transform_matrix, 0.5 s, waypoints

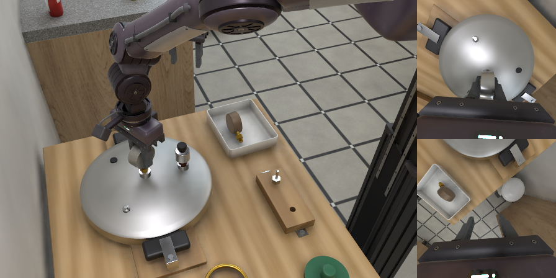R 422 -287 172, 0 0 -100, 94 -34 0, 56. L 533 5 118, 0 0 -100, 70 -72 0, 23. Base. Camera 437 628 779, -6 -71 -70, -100 8 0
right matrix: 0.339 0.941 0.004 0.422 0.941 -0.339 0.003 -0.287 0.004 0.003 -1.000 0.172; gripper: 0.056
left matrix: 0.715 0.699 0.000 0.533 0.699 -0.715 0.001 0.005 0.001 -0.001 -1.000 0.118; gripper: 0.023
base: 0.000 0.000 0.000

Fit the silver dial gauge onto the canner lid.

right matrix: 0.339 0.941 0.004 0.423 0.941 -0.339 0.003 -0.287 0.004 0.003 -1.000 0.171
left matrix: 0.829 0.559 -0.001 0.533 0.559 -0.829 0.002 0.005 0.000 -0.002 -1.000 0.116; gripper: 0.063
